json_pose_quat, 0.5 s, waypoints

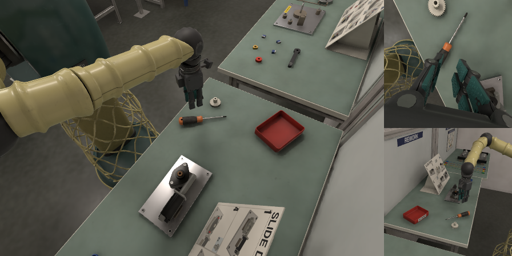R 562 216 152, 1 0 -100, 91 -42 1, 29. Camera 960 -134 746, -44 36 -83, 71 70 -8
{"arm": {"position": [0.562, 0.216, 0.152], "rotation": [0.003, 0.842, 0.539, 0.001], "gripper": 0.029}}

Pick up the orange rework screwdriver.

{"arm": {"position": [0.550, 0.208, 0.145], "rotation": [0.003, 0.569, 0.822, -0.002]}}
